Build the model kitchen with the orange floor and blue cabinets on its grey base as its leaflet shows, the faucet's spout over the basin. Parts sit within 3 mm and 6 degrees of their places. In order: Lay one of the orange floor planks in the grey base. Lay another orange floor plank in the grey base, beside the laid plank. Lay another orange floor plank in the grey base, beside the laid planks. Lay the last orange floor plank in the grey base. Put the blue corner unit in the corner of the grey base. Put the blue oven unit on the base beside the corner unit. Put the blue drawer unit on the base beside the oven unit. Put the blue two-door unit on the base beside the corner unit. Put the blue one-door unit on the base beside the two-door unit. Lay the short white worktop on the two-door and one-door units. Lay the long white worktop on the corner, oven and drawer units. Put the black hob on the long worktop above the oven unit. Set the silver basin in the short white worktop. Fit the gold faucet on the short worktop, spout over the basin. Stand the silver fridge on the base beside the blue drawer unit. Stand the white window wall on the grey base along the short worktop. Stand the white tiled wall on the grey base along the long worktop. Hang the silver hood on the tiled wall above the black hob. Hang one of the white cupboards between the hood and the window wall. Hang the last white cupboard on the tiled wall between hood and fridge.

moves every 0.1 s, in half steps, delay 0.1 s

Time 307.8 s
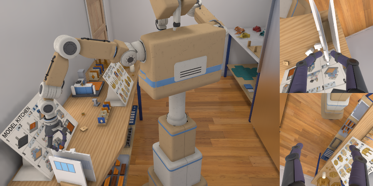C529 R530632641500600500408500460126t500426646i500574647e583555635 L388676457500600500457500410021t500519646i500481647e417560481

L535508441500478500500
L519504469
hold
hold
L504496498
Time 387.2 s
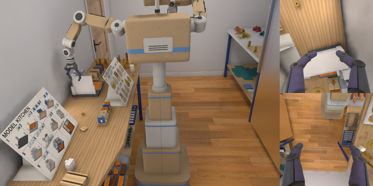C529 R562632740500600500400500509126t500426646i500574647e605555710 L354682665500600500405500530053t500535646i500466647e387567679

B482497500
B474496500
B466495500
B459493500
B454492500
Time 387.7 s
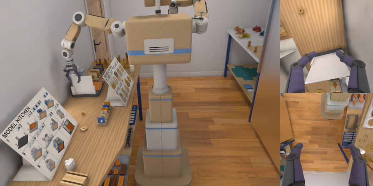C529 R563632730500600500400500509126t500426646i500574647e607555699 L355682654500600500405500530053t500535646i500466647e388567668

B448491500
B441490499
B438490499
B433489500
B429488500
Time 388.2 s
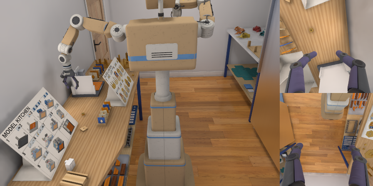C529 R565632702500600500400500509126t500426646i500574647e609555671 L357682626500600500405500530053t500535646i500466647e390567640

B428487500
B426487500
B427487500
B426488500
B427488500
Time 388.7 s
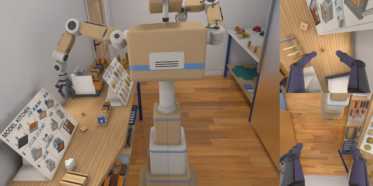C529 R569632663500600500400500509126t500426646i500574647e612555633 L360682588500600500405500530053t500535646i500466647e393567603

B430488500
B432488500
B434489500
B440490499
B444490499
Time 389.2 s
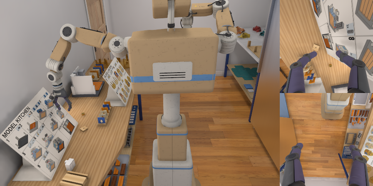C529 R571632627500600500400500509126t500426646i500574647e614555597 L363682552500600500405500530053t500535646i500466647e396567566

B451491500
B457493500
B463494500
B470495500
B477496500
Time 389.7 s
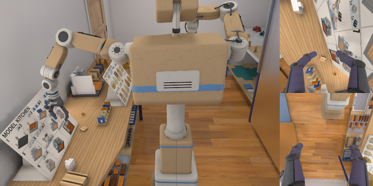C529 R573632602500600500400500509126t500426646i500574647e616555572 L365682527500600500405500530053t500535646i500466647e398567542

B486497500
B494499500
hold
hold
hold
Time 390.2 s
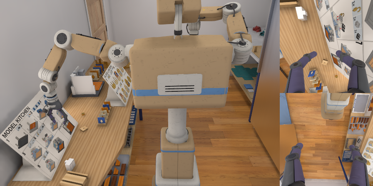C529 R574632595500600500400500509126t500426646i500574647e617555565 L366682520500600500405500530053t500535646i500466647e399567535

hold
hold
hold
hold
hold
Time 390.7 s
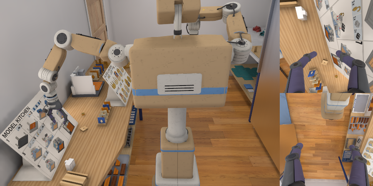C529 R574632595500600500400500509126t500426646i500574647e617555565 L366682520500600500405500530053t500535646i500466647e399567535

L513512474
L523532446
L532550418
L539562400
L544570391500498500500
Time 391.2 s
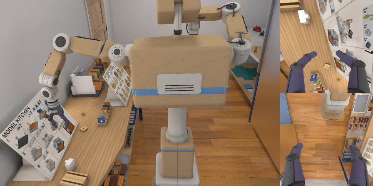C529 R574632596500600500400500509126t500426646i500574647e617555565 L368687514500600500405500530053t500535646i500466647e396572530

L543572389
L542570390
L538566402
L530556421
L520536449
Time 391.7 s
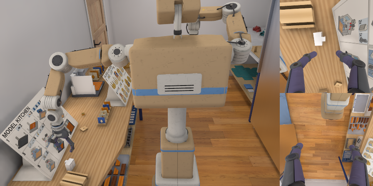C529 R574632595500600500400500509126t500426646i500574647e617555565 L380707484501600500404501529053t500535646i500465647e393592513

L511518473
hold
L501498498
hold
L503496497502498501500
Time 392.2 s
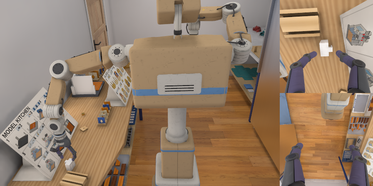C529 R574632596500600500400500509126t500426646i500574647e617555565 L382713478500600500404500529053t500535646i500465647e394597508

hold
L503496497500500500500
L501498498
hold
hold
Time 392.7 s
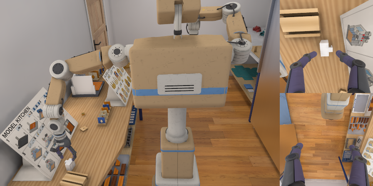C529 R574632595500600500400500509126t500426646i500574647e617555565 L382713478500600500404500529053t500535646i500465647e394597507

hold
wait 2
L501516498
L500536497
L501538496
L503526497
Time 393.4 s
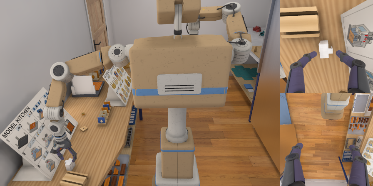C529 R574632596500600500400500509126t500426646i500574647e617555565 L382717478500600500404500529053t500535646i500465647e395600505

L503512500
hold
L501498498
Lt500494500i500506500
Lt500488500i500512500
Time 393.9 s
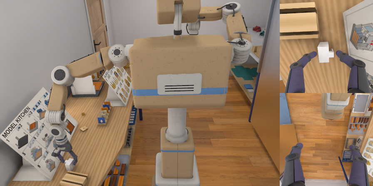C529 R574632596500600500400500509126t500426646i500574647e617555565 L382721478500600500404500529053t500535646i500465647e396603504

L501496498t500488500i500512500
Lt500497499i500505499
Lt500492497i500513496
Lt500486495i500522492
Lt500483494i500524491
